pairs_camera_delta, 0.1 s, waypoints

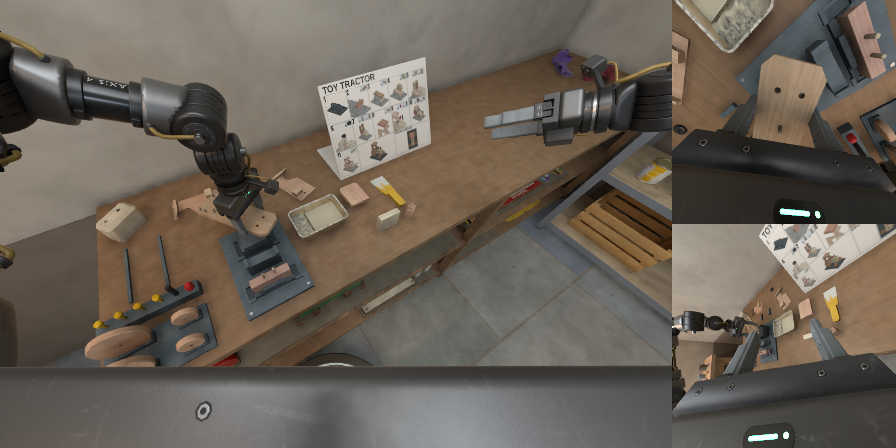R 316 -190 487, -75 -6 66, 66 -1 75, 70. L -218 -13 635, 0 57 82, -36 76 -53, 68. Base. Head 0 55. Camera 1412, 0 -57 -82

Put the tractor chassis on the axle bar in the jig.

R: position x=+0 y=+0 z=+0 | L: position x=+28 y=+58 z=-41 rotation rx=-0.2 ry=+14.7 rz=+21.8 grip=-11 | base forward=+0 left=+0 turn_left=+0.0 | head pan=-0.7 tilt=-0.2
